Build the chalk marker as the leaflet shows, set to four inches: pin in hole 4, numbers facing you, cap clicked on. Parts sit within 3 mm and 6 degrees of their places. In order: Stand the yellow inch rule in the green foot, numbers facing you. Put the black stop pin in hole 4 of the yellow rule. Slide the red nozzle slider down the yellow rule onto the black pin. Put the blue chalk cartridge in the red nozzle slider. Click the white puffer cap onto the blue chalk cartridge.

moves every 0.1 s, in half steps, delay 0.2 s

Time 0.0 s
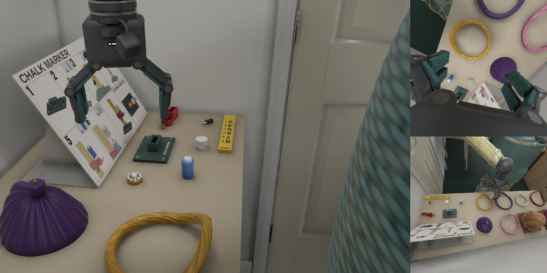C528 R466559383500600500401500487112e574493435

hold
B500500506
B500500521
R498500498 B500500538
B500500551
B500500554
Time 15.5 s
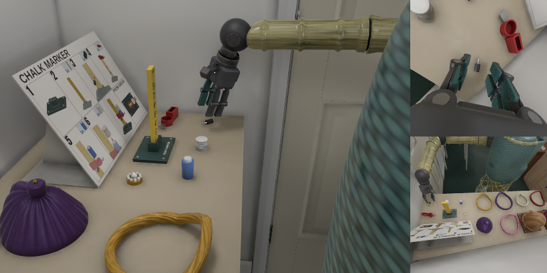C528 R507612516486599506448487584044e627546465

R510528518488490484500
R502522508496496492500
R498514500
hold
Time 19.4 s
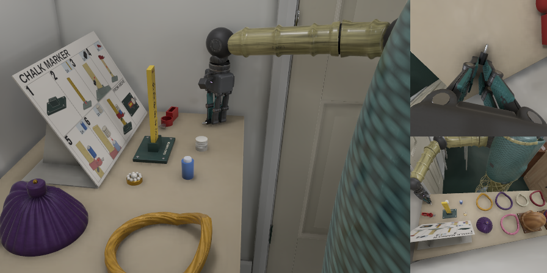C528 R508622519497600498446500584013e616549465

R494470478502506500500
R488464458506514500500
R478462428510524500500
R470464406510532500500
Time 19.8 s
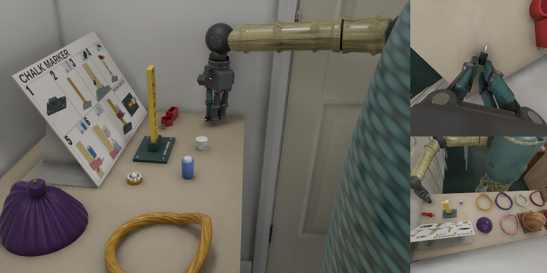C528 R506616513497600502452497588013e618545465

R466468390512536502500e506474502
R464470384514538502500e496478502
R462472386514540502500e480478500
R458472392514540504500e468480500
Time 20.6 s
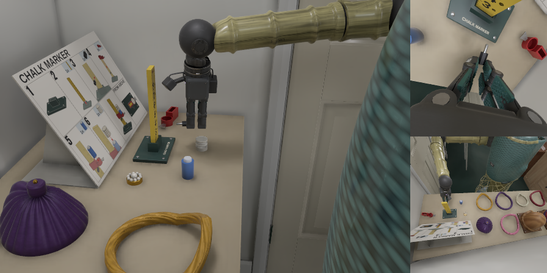C528 R490604473498597523503477597013e610535465

R470494500
R484498502502502502500
hold
hold
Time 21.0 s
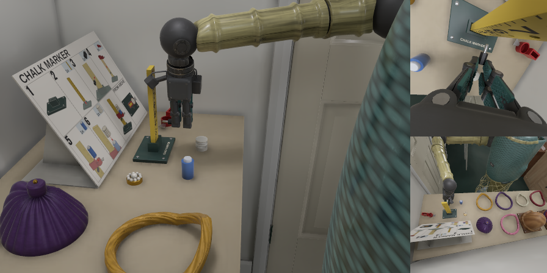C528 R483603472499597526510474596013e603534464

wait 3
R498500500
R496500500
R494500500
R490502500
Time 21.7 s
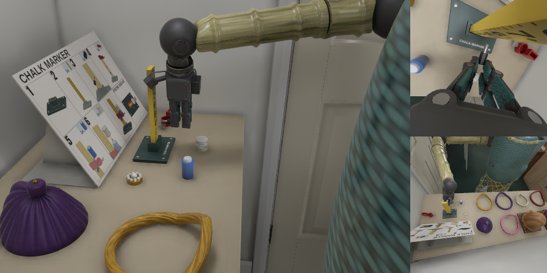C528 R483603472499596526510474596013e603534464

R488502500
R488500500
R488498502
R490498502
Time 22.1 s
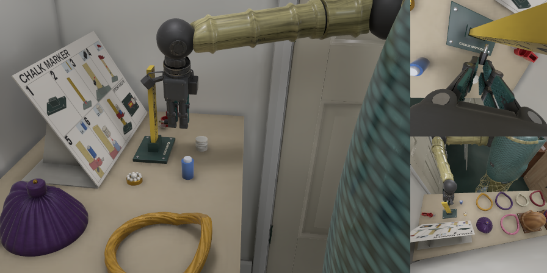C528 R481603472499596526510474596013e600534464

R490500500
R488500500
R488500502
R488500502
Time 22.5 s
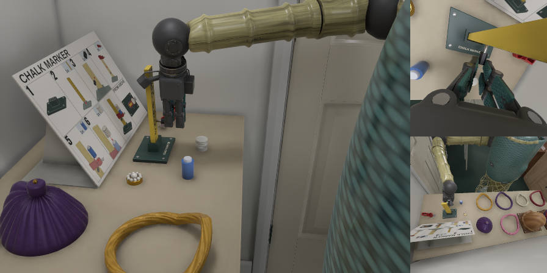C528 R478603473499596526511474596013e598534464

R488500500
R488500500
R490500500
R492500502
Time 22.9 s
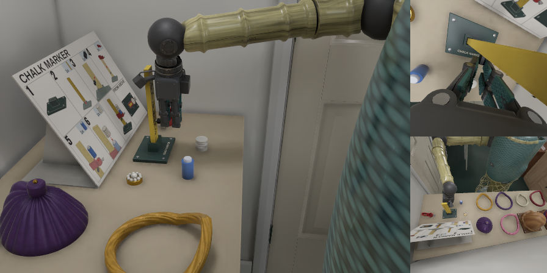C528 R476603473499596526510474596013e596534463

R500500500
hold
hold
R500500500
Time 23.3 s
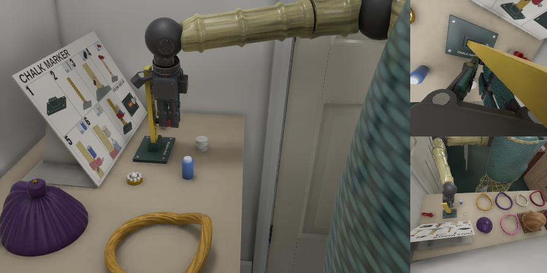C528 R476603473499596526510474596013e596534463

hold
hold
R500500500500500500521
hold
hold
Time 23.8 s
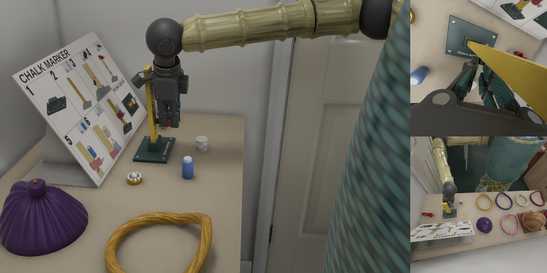C528 R476603473499596526510474596015e596534463

R500500500
hold
hold
hold
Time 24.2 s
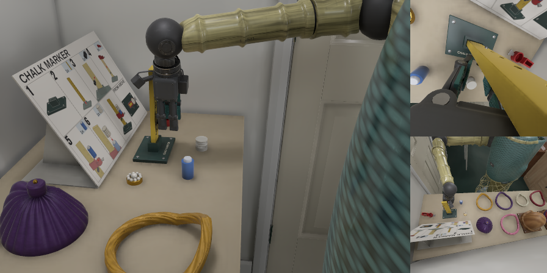C528 R476603473499596526511474596034e596534463

hold
hold
hold
R504494498
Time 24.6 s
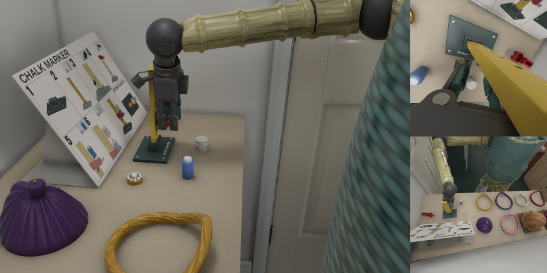C528 R476603473499596526511474596034e596534463

R514488496500496498500
R534484496500486494500
R552484502498472490526
R562492520498452484500
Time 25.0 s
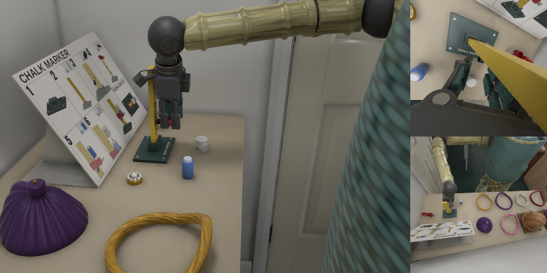C528 R479601472500596526505474596034e599532464

R562500540498436478500
R538508564498428474500e520456498
R514508582498424474500
R494506592498424474500
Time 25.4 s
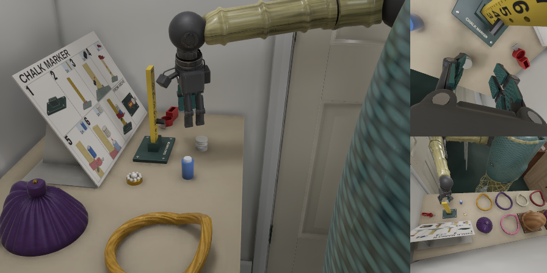C528 R491601483503597526453479586060e608525464

R482508596496426474500
R470508594496430476500
R450510586498440480500
R434514570498454484500
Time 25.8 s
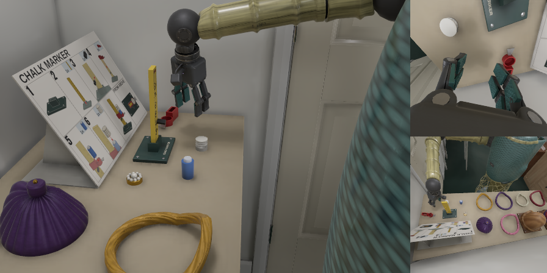C528 R488602502507597525416492554060e599524463

R424520546500470490500
R428524526502486496500
R448528510502494500500
R468528504
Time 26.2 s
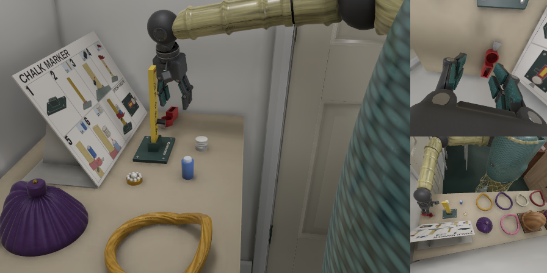C528 R473606513509596525405501532060e580529459

R486522500
R496514500
R500506498
hold
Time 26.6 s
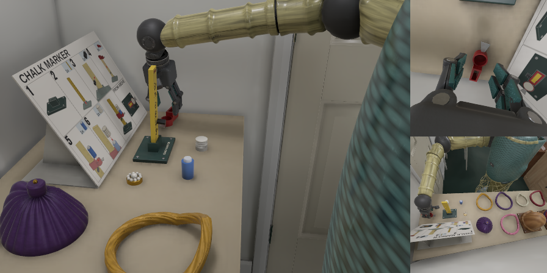C528 R469611514509596526405500531060e575533457

hold
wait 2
R500506500
R500514500
R498526498500502500500
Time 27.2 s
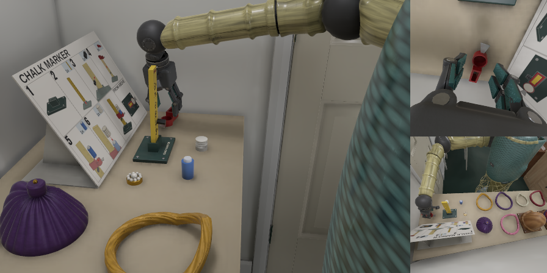C528 R469612513508596526405500531060e575533458

R498532498e498522498
R500532498e496524500
R500524498e496516500
R500512500e500508500
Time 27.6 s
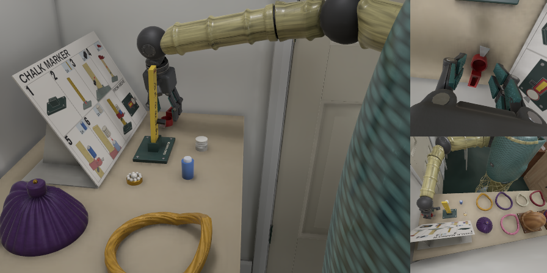C528 R469618513509596526405500532060e574537457

R500510498
hold
hold
R500498500500500500460
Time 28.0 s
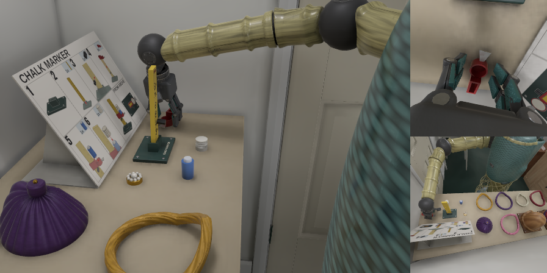C528 R469621513509596526405500532060e574539457

R498498498500500500460
R498500500500500500460
R500500500500500500460
R502500500500502500490
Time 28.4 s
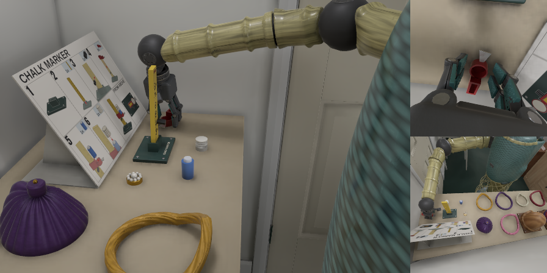C528 R469621513509596526405500532037e574539457

R500500500500502500490
R500500500500500500490
hold
hold
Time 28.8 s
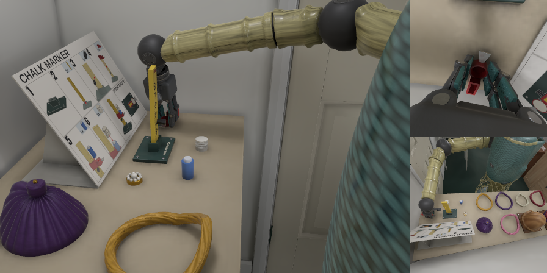C528 R469621513509596526406500533034e574539457

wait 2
R500490498
R500480498
R510462500500508502500
R522450498498520504500
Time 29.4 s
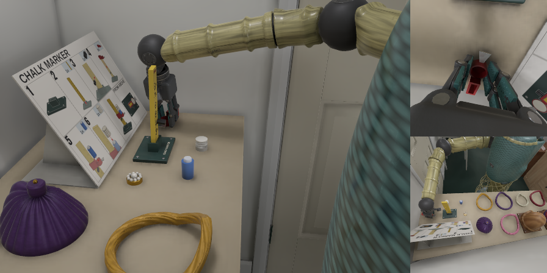C528 R469619513509596526405500533034e574537457

R544440496496536510500
R564438492494554514500
R568436482492568516500
R560432468490576516500
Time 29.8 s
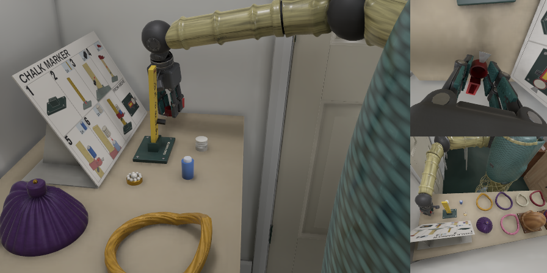C528 R478607512508597522418494556034e585530461

R538428446488580514500
R516422428488582512500e536470504
R496420416488584510500e520466498
R486418408488584508500e508462496
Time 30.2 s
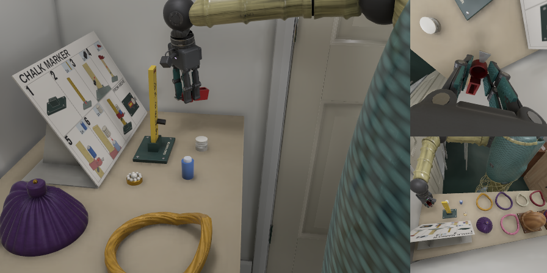C528 R487593504506599512456492590034e599522463

R482416404486582504500e502456492
R482416404486582502500e498452490
R482418406486582502500e498456490
R480422412486582500500e494458490
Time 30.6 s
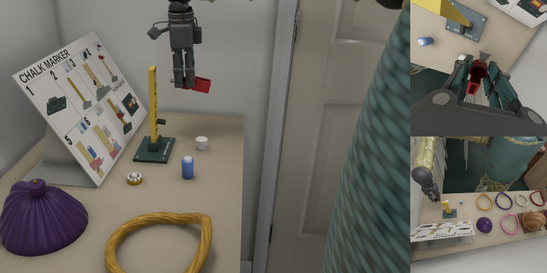C528 R484573481504600499525500597034e600513461

R474438426486582496500e484468490
R466456442484582494500e474472488
R458478460484582492500e466482488
R456488474484582490500
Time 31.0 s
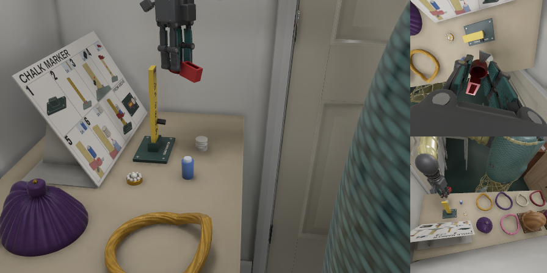C528 R479560465501599487576507564034e597505459

R454496480484578488500
R454498486486572488500
R460500492490558490500
R468500498492542492500
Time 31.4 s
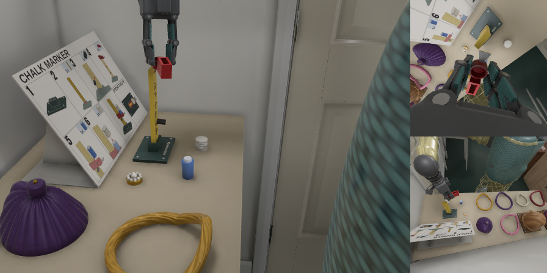C528 R470558461499597477598505517034e588503456

R480500502496524496500
R488500504498510498500
hold
hold
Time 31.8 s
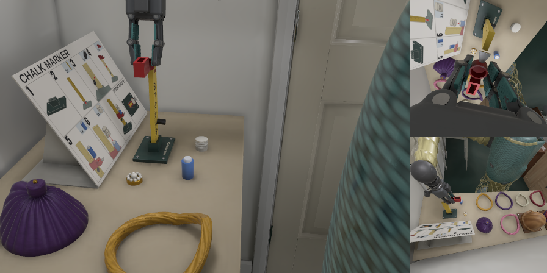C528 R464559461497596473599500490034e584503455

R500500500
hold
hold
R502500510
R504500524500500502500
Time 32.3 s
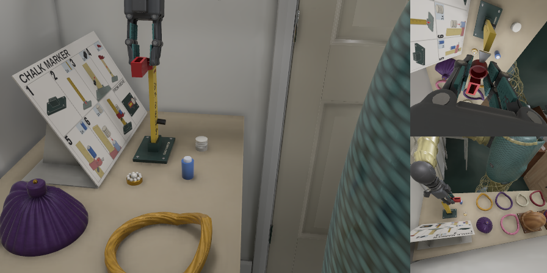C528 R464559461497596472599500489034e583503455

R508502542
R510502558502500502500
R512502566
R512502566502500502500
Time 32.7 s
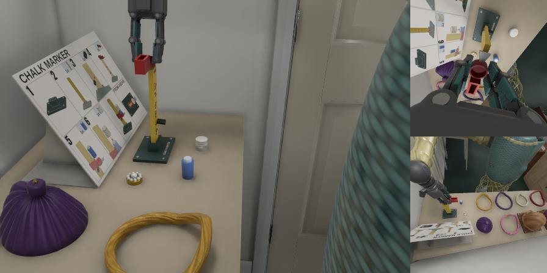C528 R466559472496596473599501489034e584504455

R510504558
R508506546
R504508526
R500506510
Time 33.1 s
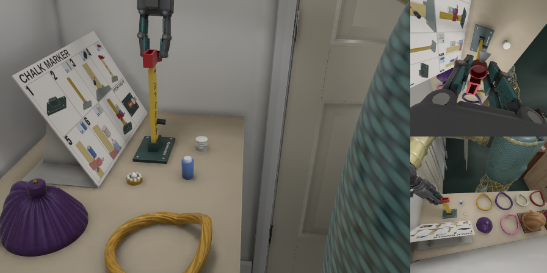C528 R468560482495596473599502489034e583507456

R500504502
hold
hold
hold
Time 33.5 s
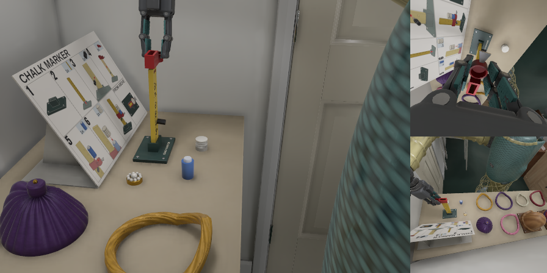C528 R468561484495596473599502489034e582507456

R500500500
R500502500
R500504500
R500506500
R500508500
R500510498
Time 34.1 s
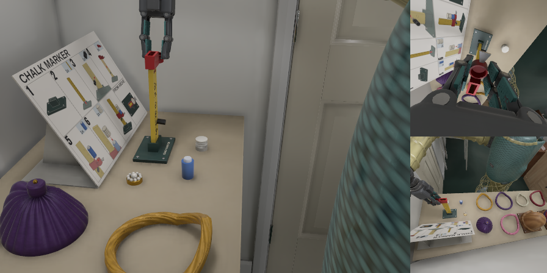C528 R468562484495596473599502489034e582508456

R500508498
R500506500
hold
hold
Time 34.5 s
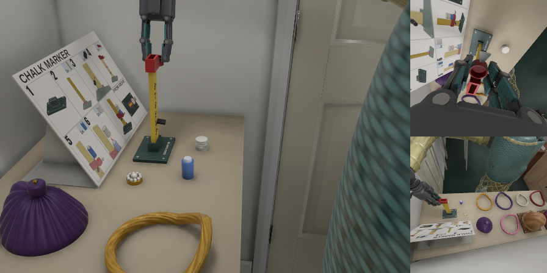C528 R468563484495596473599502489034e583509456

hold
R498508498
R498518500
R498534500
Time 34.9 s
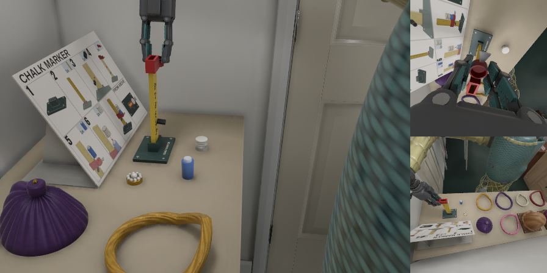C528 R468564484495596473599502489034e583509456

R498544500
R498552500e498534508
R498556500498498498500
R498558500
